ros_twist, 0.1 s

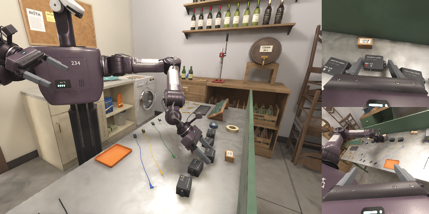R 306 -11 328, 10 84 -53, 88 -33 -35, 110. L 542 517 21, 54 54 -64, 70 -71 0, 74. Camera 967 155 400, -89 32 -32, 34 94 1

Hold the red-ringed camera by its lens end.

right_twist: {linear: {x: 0.000, y: 0.000, z: 0.000}, angular: {x: 0.00, y: 0.00, z: 0.00}}
right_gripper: {position: 0.110}
left_twist: {linear: {x: 0.000, y: 0.000, z: 0.000}, angular: {x: 0.00, y: 0.00, z: 0.00}}
left_gripper: {position: 0.034}
